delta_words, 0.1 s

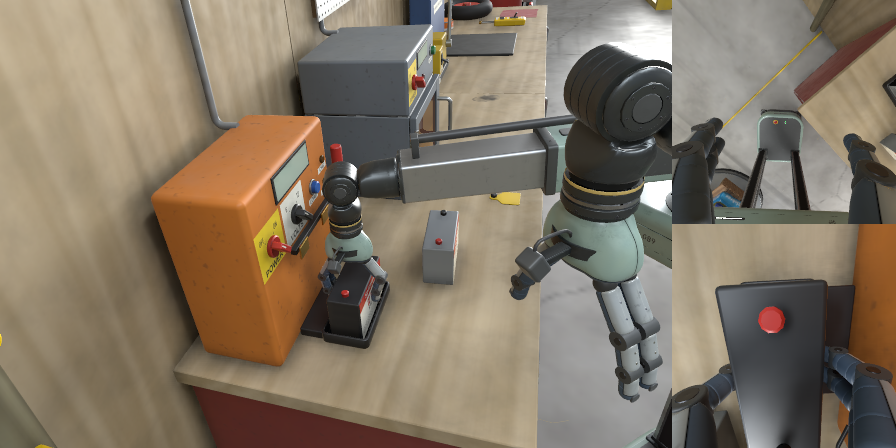R -38 668 769, 0 100 0, -95 0 32, 63, tips 0 -44 145, 12 37 147, -12 37 147. L 195 395 371, 0 100 0, -44 0 90, 126, tips 0 75 145, 12 -74 147, -12 -74 147. Camera 730, -6 55 83, 99 11 0

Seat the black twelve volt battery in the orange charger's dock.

R right 2 up 24 cw 1 open 16t500491500i500513500m500513500 L right 0
